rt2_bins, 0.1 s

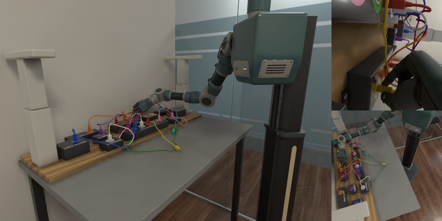R 563 -458 76, 79 -13 -59, 20 98 6, 0, tips 9 38 123, 16 59 125, 6 45 63, -11 43 56, -22 41 51. Base. Camera 410 755 402, -4 -97 -23, -100 4 -1

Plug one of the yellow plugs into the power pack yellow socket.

0 129 128 129 128 128 128 255 123 114 134 126 143 134 128 128 128 128 128 128 128 128 128 128 128 128
